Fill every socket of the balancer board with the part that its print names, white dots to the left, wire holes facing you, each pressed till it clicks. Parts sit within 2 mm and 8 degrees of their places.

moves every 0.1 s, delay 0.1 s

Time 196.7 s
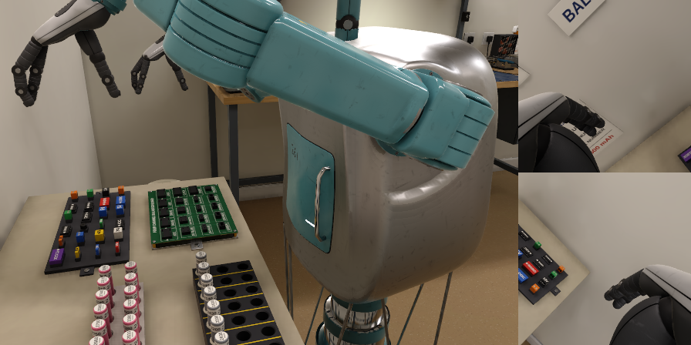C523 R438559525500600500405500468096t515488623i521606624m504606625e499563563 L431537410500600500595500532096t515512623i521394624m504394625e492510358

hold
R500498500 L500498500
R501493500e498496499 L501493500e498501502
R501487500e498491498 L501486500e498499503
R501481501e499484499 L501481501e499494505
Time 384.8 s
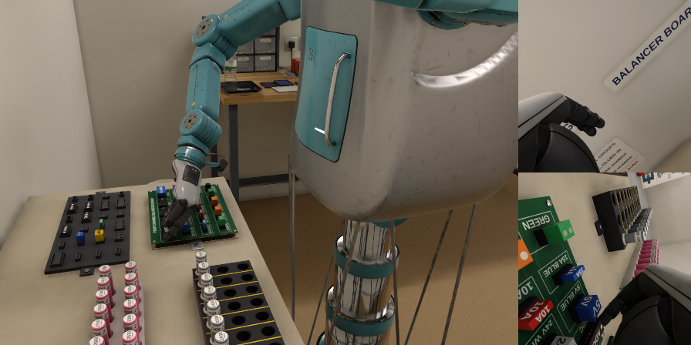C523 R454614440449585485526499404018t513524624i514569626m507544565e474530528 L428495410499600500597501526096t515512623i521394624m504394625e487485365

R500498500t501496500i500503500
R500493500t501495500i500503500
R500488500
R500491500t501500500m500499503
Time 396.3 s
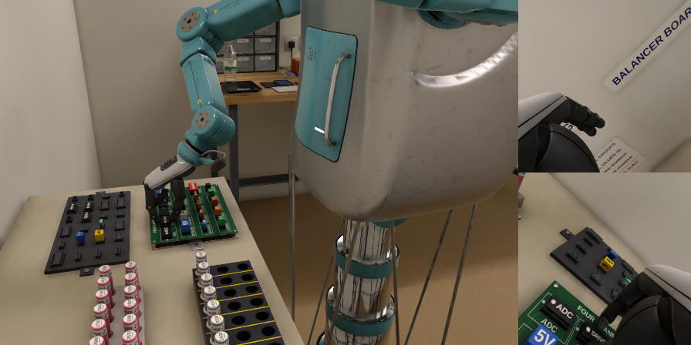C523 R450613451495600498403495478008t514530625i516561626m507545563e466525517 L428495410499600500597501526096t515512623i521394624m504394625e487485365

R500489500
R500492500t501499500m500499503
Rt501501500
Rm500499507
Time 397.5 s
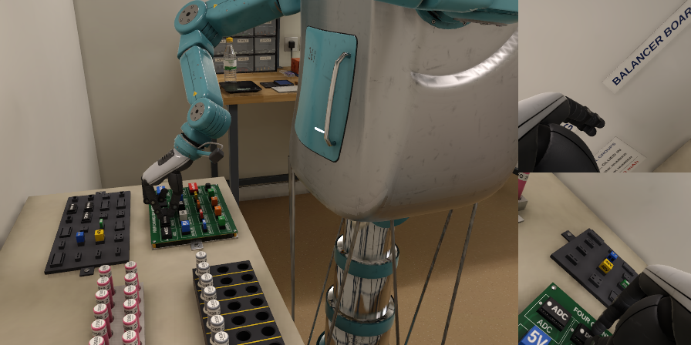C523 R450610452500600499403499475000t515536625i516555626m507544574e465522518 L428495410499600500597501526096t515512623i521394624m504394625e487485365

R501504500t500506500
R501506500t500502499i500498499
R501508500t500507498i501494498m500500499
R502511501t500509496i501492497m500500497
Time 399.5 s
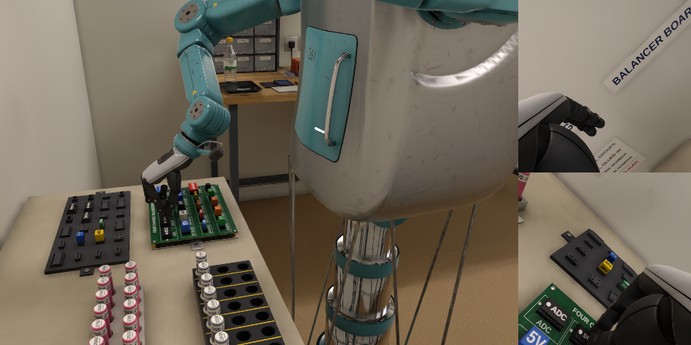C523 R450609452500600499403499475000t514540624i517550625m507543569e465521519 L428495410499600500597501526096t515512623i521394624m504394625e487485365

R478488507
R466492511i499509499
R457495514t500497500e499485506
R454498514e497486501
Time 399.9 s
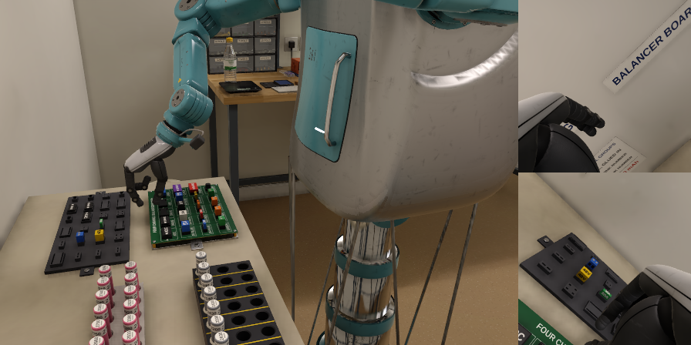C523 R439604455500600500403500475008t515530624i515563625m506544575e465516522 L428495410499600500597501526096t515512623i521394624m504394625e487485365

R453501514
R454502514500500501500
R455503514
R456505514500500501500
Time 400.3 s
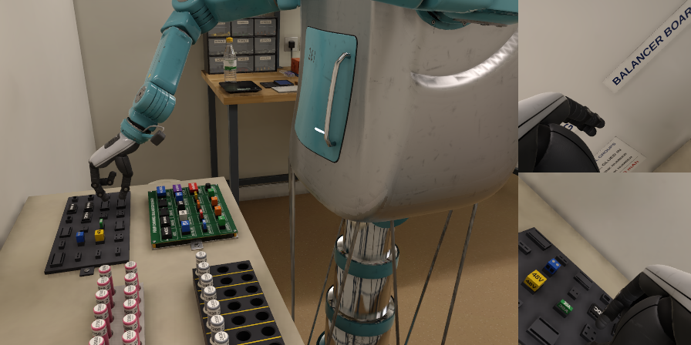C523 R419605462499600500403499475010t515529624i515564626m506544575e464511522 L428495410499600500597501526096t515512623i521394624m504394625e487485365

R456507514
R456510514
R461512512500500501500e496513481
R470514509e499517484
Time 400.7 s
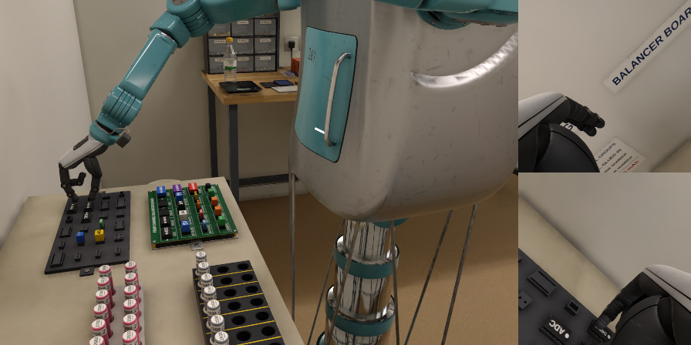C523 R400609467499600500403499475010t515529624i515564626m506544575e461513516 L428495410499600500597501526096t515512623i521394624m504394625e487485365

R481514506e500517487
R492512503e501512492
R498509501
R500508500
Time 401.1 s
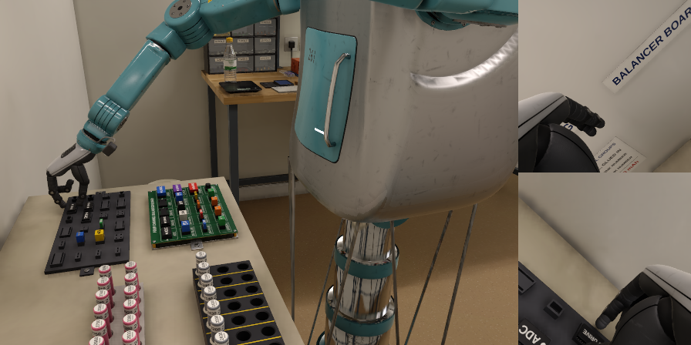C523 R393614470498600499403498475010t515529624i515564626m506544575e461519510 L428495410499600500597501526096t515512623i521394624m504394625e487485365

R500505500
hold
R500501500
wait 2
Rt500506500i500494500
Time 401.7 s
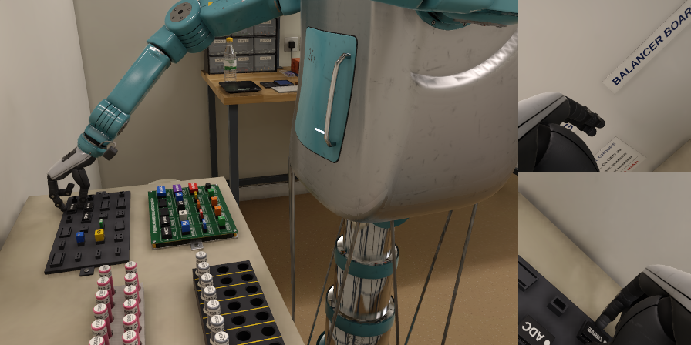C523 R393616470498600500403498475010t515529624i515564626m506544575e461521509 L428495410499600500597501526096t515512623i521394624m504394625e487485365

hold
Ri501494500
Rt501503499i501496499
Rt500506498i501492497m500500498
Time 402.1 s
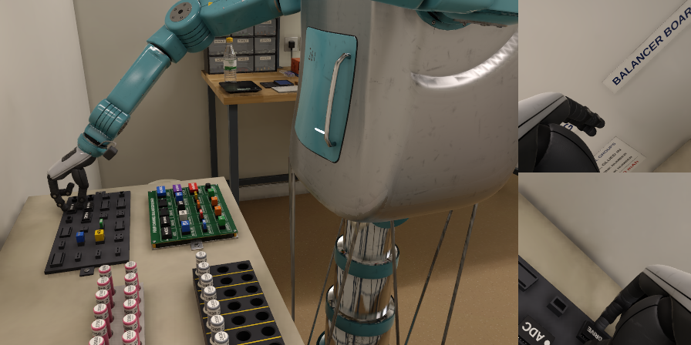C523 R393615469498600500403498475006t515531625i515561626m506544575e461521509 L428495410499600500597501526096t515512623i521394624m504394625e487485365

Rt501507498m501500497
Rt500509498i501491498
Rt501509498i501493498m500500497
Rm500500497
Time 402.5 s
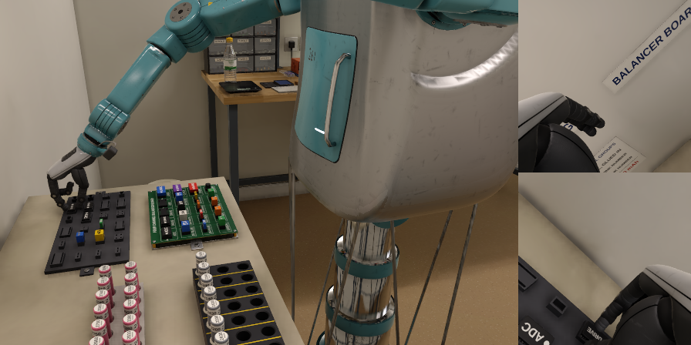C523 R393615469498600500403498475004t515532625i516559626m507544572e461521509 L428495410499600500597501526096t515512623i521394624m504394625e487485365

hold
Rm500500497
hold
hold
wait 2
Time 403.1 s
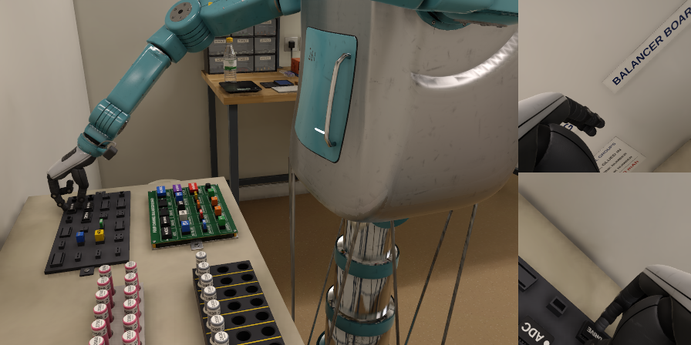C523 R393615470498600500403498475004t515532625i516559626m506544568e461521509 L428495410499600500597501526096t515512623i521394624m504394625e487485365

R500500500
R500497500
R500492501
R504488500500494500500t501509497i501491497m500500498
R511485499500483500500t501511497i501490497
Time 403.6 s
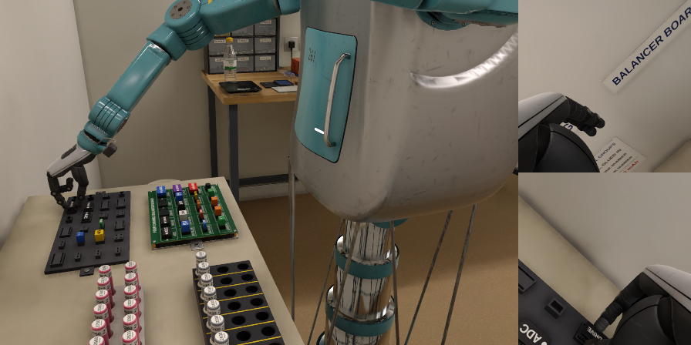C523 R393613470498600500403498474004t515533625i516559626m506544568e461519510 L428495410499600500597501526096t515512623i521394624m504394625e487485365

R514487498500478500500
R510492499500483500500t501512497i502489497m500500497
R506497499500489499500
R505499499500492499500
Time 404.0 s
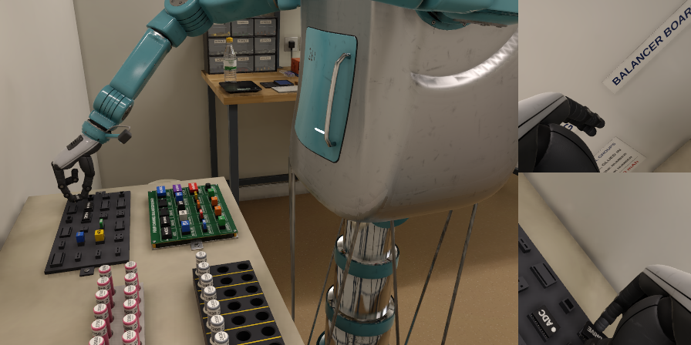C523 R398609469498600499413498450003t515533624i516559626m506544565e461512514 L428495410499600500597501526096t515512623i521394624m504394625e487485365

R505499499500492500500
R506499499500492500500
R505498500501492500500t501511497m500501499
R503497499500492500500
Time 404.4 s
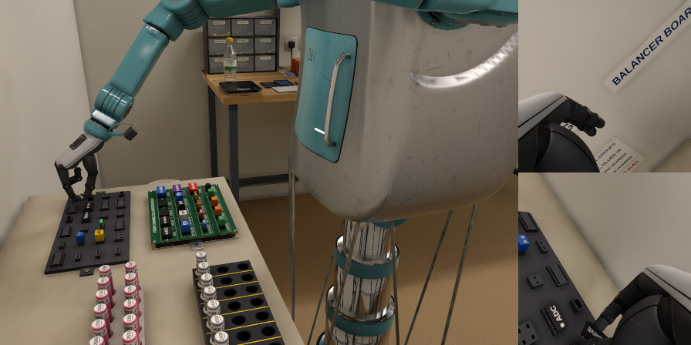C523 R400608469498600499420498440003t515533625i516559626m507544564e459508512 L428495410499600500597501526096t515512623i521394624m504394625e487485365

R504498499500492500500
R506499500500492499500
R506499500501492499500
R509498499501485499500
